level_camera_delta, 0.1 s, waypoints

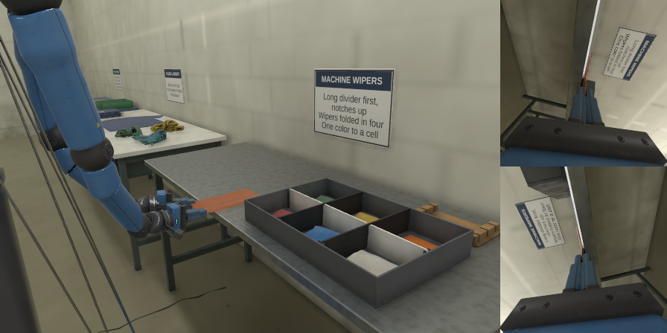R -189 506 1155, 79 11 60, -10 99 -5, 3. L -239 503 1242, 94 12 33, 10 -99 6, 3. Base. Camera 512, -1 29 96, 100 5 0

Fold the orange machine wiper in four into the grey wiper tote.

R500500500499500500497 L499503499499500501498 B500500500
